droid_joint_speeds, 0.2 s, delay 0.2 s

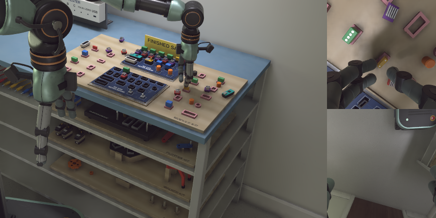R joints -24 88 132 71 -74 -46, 329 -369 1068, 0 0 -100, 0 100 0, 126, tips 0 -75 146, 12 74 147, -12 74 147. L joints 25 6 56 6 -81 103, 542 294 838, 0 0 -100, 29 -96 0, 13, tips 0 16 146, 12 -15 146, -12 -14 147. Torso joints 877. Base. Camera 586 -1018 1584, -7 83 -55, 99 13 6

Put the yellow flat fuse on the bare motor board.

[-0.03, 0.08, 0.00, 0.03, 0.07, 0.03, 0.00, 0.000, 0.000, 0.000, 0.000, 0.000, 0.000, 0.000, 0.000, 0.000, 0.01, 0.00, -0.05, 0.00, 0.03, 0.00, 0.89, 0.000, 0.000, 0.000, 0.000, 0.000, 0.000, 0.000, 0.000, 0.000, 0.000, 0.000, 0.000, 0.00]
